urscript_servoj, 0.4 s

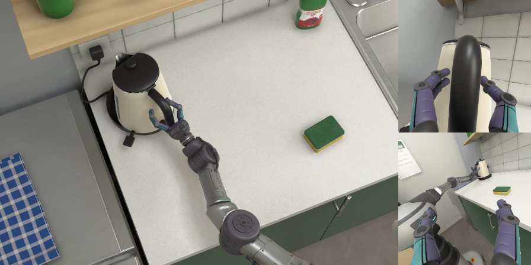R joints 124 37 45 74 30 -84 5, 361 -88 1121, -28 96 -7, 92 25 -29, 83, tips 0 -50 96, 8 49 97, -8 49 97. L joints 111 83 48 47 149 -39 -133, 297 724 1076, 41 87 28, 90 -43 0, 39, tips 0 25 96, 8 -25 97, -8 -26 97. Torso joints 287. Camera -338 330 2589, 37 17 -91, 40 -92 -1
servoj([2.1636, 0.6497, 0.7824, 1.2859, 0.5211, -1.4583, 0.0838]) # right
rq_move(0) # right
set_thumb([0.000, -0.050, 0.096]) # right
set_index([0.008, 0.049, 0.097]) # right
set_middle([-0.008, 0.049, 0.097]) # right
servoj([1.9403, 1.4410, 0.8408, 0.8119, 2.5922, -0.6770, -2.3166]) # left
rq_move(134) # left
set_thumb([0.000, 0.025, 0.096]) # left
set_index([0.008, -0.025, 0.097]) # left
set_middle([-0.008, -0.026, 0.097]) # left
set_torso([0.287])

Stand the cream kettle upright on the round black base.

servoj([2.0991, 1.6423, 0.9272, 1.1380, 2.6409, -0.7144, -2.6627]) # left
rq_move(133) # left
set_middle([-0.008, -0.025, 0.097]) # left
